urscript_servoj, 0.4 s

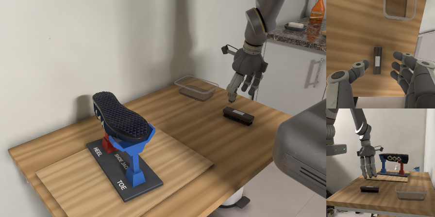R joints 18 26 -4 128 3 15 47, 506 -177 120, 22 -9 -97, 18 -97 13, 61, tips 0 -43 175, 30 41 178, 0 41 178, -30 41 178. Torso joints 783. Base. Camera -90 613 588, 70 -52 -49, -60 -80 -1
servoj([0.3158, 0.4456, -0.0681, 2.2287, 0.0596, 0.2645, 0.8124])
rq_move(153)
set_thumb([0.000, -0.043, 0.175])
set_index([0.030, 0.041, 0.178])
set_middle([0.000, 0.041, 0.178])
set_ring([-0.030, 0.041, 0.178])
set_torso([0.783])
set_base([0.000, 0.000, 0.0000])

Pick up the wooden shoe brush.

servoj([0.3193, 0.6408, -0.0669, 2.0258, -0.0453, 0.5353, 0.7821])
rq_move(177)
set_thumb([0.000, -0.037, 0.175])
set_index([0.030, 0.033, 0.178])
set_middle([0.000, 0.032, 0.178])
set_ring([-0.030, 0.032, 0.178])
set_base([0.000, 0.000, -0.0004])
